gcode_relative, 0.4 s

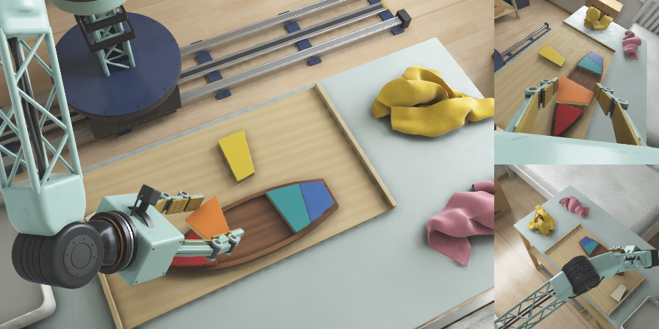R 966 -31 917, -11 68 -72, 94 32 16, 96. Camera 1269 -149 1804, -38 23 -89, 45 89 4

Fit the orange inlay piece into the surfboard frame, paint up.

G91 G1 X13.6 Y7.2 Z-34.4 A5.6 B11.0 C-7.9 S83.5
